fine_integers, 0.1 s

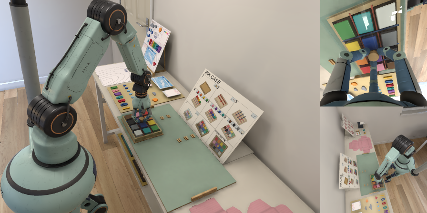R 371 173 60, 0 -1 -100, -69 73 0, 18, tips 0 -17 146, 15 9 146, -15 9 146. Base. Camera 12 -705 836, 38 71 -59, 90 -44 4
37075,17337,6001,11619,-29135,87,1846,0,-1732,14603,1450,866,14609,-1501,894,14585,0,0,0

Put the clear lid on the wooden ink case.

37076,17337,6103,11621,-29140,85,2291,0,-2071,14621,1777,1065,14621,-1824,1100,14598,-16,-5,0
